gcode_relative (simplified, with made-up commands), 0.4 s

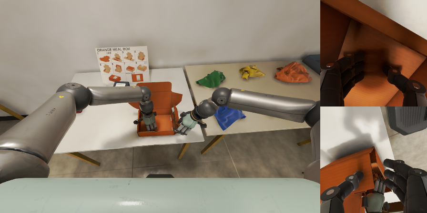R 441 -114 133, 8 40 -91, -97 25 2, 40, tips 0 -29 145, 23 28 146, 0 28 146, -23 28 146. L 504 72 20, 0 0 -100, 91 42 0, 34, tips 0 26 144, 23 -26 146, 0 -26 146, -23 -26 146. Base. Head 0 54. Camera 123 -2 776, 58 0 -81, 0 -100 0

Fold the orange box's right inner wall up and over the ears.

T1 G91 G1 X-5.1 Y30.9 Z-22.9 A-20.4 B-17.2 C14.7 S38.7
T2 G91 G1 X0.0 Y0.0 Z0.0 A0.0 B0.0 C0.0 S19.6
